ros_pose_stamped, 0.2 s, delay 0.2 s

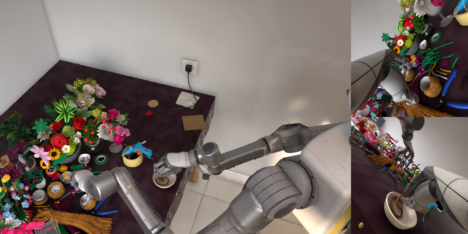R 517 370 55, 26 51 -82, 24 79 57, 11, tips 16 37 134, 25 64 135, 6 64 135, -11 43 69. L 540 685 103, 11 34 -93, -98 -12 -16, 78, tips 11 -4 134, 26 -98 135, 7 -98 135, -11 -43 72. Camera -210 648 1176, 64 -30 -71, -42 -91 0
right_pose: {position: {x: 0.5169, y: 0.3698, z: 0.0555}, orientation: {x: 0.156, y: 0.941, z: 0.285, w: 0.091}}
right_gripper: {position: 0.0106}
right_thumb: {thumb_x: 0.0164, thumb_y: 0.0371, thumb_z: 0.1339}
right_index: {index_x: 0.0254, index_y: 0.0639, index_z: 0.1349}
right_middle: {middle_x: 0.0065, middle_y: 0.0640, middle_z: 0.1350}
right_ring: {ring_x: -0.0107, ring_y: 0.0432, ring_z: 0.0693}
left_pose: {position: {x: 0.5398, y: 0.6850, z: 0.1035}, orientation: {x: -0.744, y: 0.643, z: 0.071, w: 0.170}}
left_gripper: {position: 0.0776}
left_thumb: {thumb_x: 0.0109, thumb_y: -0.0039, thumb_z: 0.1340}
left_index: {index_x: 0.0255, index_y: -0.0977, index_z: 0.1352}
left_middle: {middle_x: 0.0067, middle_y: -0.0977, middle_z: 0.1352}
left_ring: {ring_x: -0.0108, ring_y: -0.0434, ring_z: 0.0715}

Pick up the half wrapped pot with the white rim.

right_pose: {position: {x: 0.5152, y: 0.3669, z: 0.0605}, orientation: {x: 0.156, y: 0.941, z: 0.285, w: 0.091}}
right_gripper: {position: 0.0174}
right_thumb: {thumb_x: 0.0164, thumb_y: 0.0341, thumb_z: 0.1339}
right_index: {index_x: 0.0254, index_y: 0.0668, index_z: 0.1348}
right_middle: {middle_x: 0.0065, middle_y: 0.0670, middle_z: 0.1350}
right_ring: {ring_x: -0.0107, ring_y: 0.0432, ring_z: 0.0711}
left_pose: {position: {x: 0.5397, y: 0.6850, z: 0.1035}, orientation: {x: -0.744, y: 0.643, z: 0.071, w: 0.170}}
left_gripper: {position: 0.0778}
left_thumb: {thumb_x: 0.0114, thumb_y: -0.0037, thumb_z: 0.1341}
left_index: {index_x: 0.0255, index_y: -0.0981, index_z: 0.1352}
left_middle: {middle_x: 0.0067, middle_y: -0.0981, middle_z: 0.1353}
left_ring: {ring_x: -0.0108, ring_y: -0.0434, ring_z: 0.0716}
